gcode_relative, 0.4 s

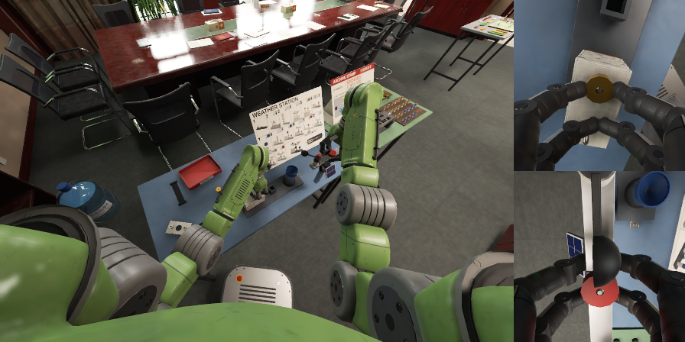R 575 -246 273, 0 0 -100, 78 63 0, 16, tips 18 -16 145, 18 17 145, -18 17 145, -18 -16 145. L 457 49 118, 0 0 -100, -63 -78 0, 20, tips 19 18 147, 18 -18 146, -18 -6 142, -18 6 142. Base. Camera 106 6 809, 56 6 -83, 10 -99 0

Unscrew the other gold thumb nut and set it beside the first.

T1 G91 G1 X0.0 Y0.0 Z0.0 A0.0 B0.0 C0.0 S1.7
T2 G91 G1 X-2.6 Y-15.0 Z0.0 A-0.3 B0.1 C46.6 S5.0
T2 M100 (thumb) 0.0 -1.3 -0.3
T2 M100 (index) 0.0 1.6 -0.4
T2 M100 (middle) 0.0 1.1 0.0
T2 M100 (ring) 0.0 -1.1 0.0
